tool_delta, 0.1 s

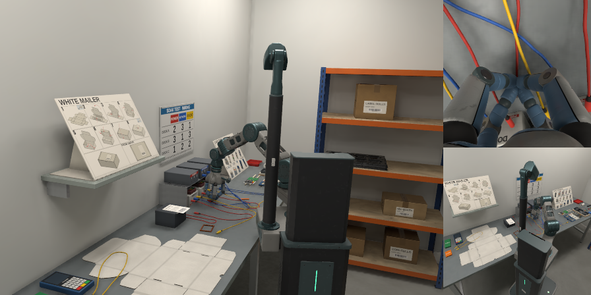R -26 697 2006, -7 100 6, -100 -7 -7, 4, tips 0 -12 155, 10 0 154, 0 11 155, -10 0 154. Base. Camera 731, 1 20 98, 100 -3 0

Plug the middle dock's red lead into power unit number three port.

R501500509500500500513t500494502i508500503m500506503r491500503
